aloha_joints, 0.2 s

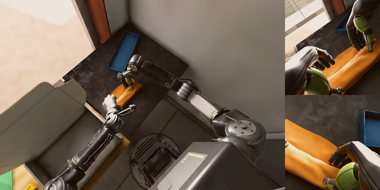R joints 45 19 -36 71 46 -89 23, 534 -136 39, -49 17 -86, 87 15 -47, 35, tips 15 22 125, 21 72 125, 4 72 125, -13 72 122, -28 74 109. L joints 62 28 -88 107 22 -64 87, 485 -13 74, 7 -26 -96, -99 13 -11, 57, tips 15 -11 125, 21 -83 126, 4 -83 125, -13 -84 121, -27 -86 109. Torso joints 452. Base. Camera 257 48 835, 22 -26 -94, -66 -75 5
[1.085, 0.484, -1.541, 1.862, 0.384, -1.109, 1.525, 0.60, 0.015, -0.011, 0.125, 0.021, -0.083, 0.126, 0.004, -0.083, 0.125, -0.013, -0.084, 0.121, -0.027, -0.086, 0.109, 0.793, 0.327, -0.620, 1.232, 0.805, -1.554, 0.409, 0.37, 0.015, 0.022, 0.125, 0.021, 0.072, 0.125, 0.004, 0.072, 0.125, -0.013, 0.072, 0.122, -0.028, 0.074, 0.109, 0.452, 0.000, 0.000, 0.000]

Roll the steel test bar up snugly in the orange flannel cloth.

[1.085, 0.484, -1.541, 1.861, 0.384, -1.108, 1.525, 0.60, 0.015, -0.010, 0.125, 0.021, -0.082, 0.126, 0.004, -0.083, 0.126, -0.013, -0.083, 0.121, -0.027, -0.086, 0.109, 0.745, 0.375, -0.597, 1.335, 0.794, -1.512, 0.414, 0.41, 0.015, 0.019, 0.125, 0.021, 0.074, 0.125, 0.004, 0.075, 0.125, -0.013, 0.075, 0.122, -0.028, 0.077, 0.109, 0.452, 0.000, 0.000, 0.000]
